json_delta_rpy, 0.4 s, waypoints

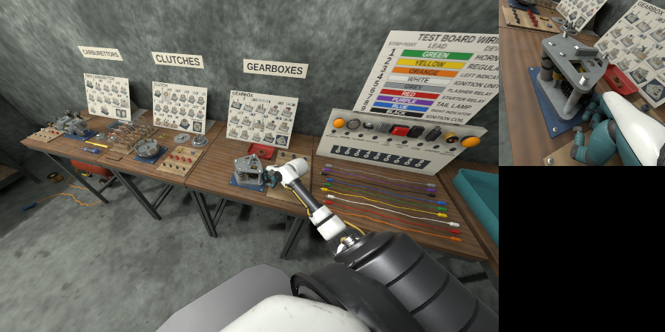R 476 -373 22, 2 22 -97, 100 -10 0, 11, tips 18 28 106, 17 66 108, 7 43 75, -10 40 66, -21 39 60. Base. Head -29 46. Camera 63 -44 688, 61 -33 -72, -48 -88 0

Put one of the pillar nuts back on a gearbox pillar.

{"arm": {"position": {"x": 0.9, "y": 1.2, "z": -17.9}, "rotation": {"roll": 0.8, "pitch": 0.2, "yaw": 2.6}, "thumb": {"thumb_x": -0.2, "thumb_y": -0.1, "thumb_z": 0.1}, "index": {"index_x": -0.3, "index_y": 0.0, "index_z": -0.1}, "middle": {"middle_x": 0.0, "middle_y": 0.0, "middle_z": 0.1}, "ring": {"ring_x": -0.1, "ring_y": 0.5, "ring_z": -0.3}, "little": {"little_x": 0.5, "little_y": 0.5, "little_z": -0.5}}, "base": {"forward": -0.1, "left": 0.1, "turn_left": 0.0}}
